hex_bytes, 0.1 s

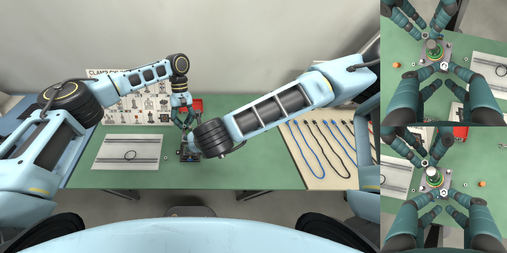R 26 429 236, -9 89 45, 98 0 20, 11, tips 19 -14 131, 19 14 131, -19 11 130, -19 -11 131. L -26 431 322, 8 89 -45, -98 -1 -20, 10, tips 18 14 131, 19 -12 131, -19 -10 130, -19 10 130. Base. Head 0 54. Camera 623, 0 81 58, 100 0 0

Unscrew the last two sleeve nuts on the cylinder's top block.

800800800800800800FFF8008477DE80079A7CB80079D7C88008637C8800800800800800800FFF8007D77E88008397DA8008377DE8007C97D8800800800800800
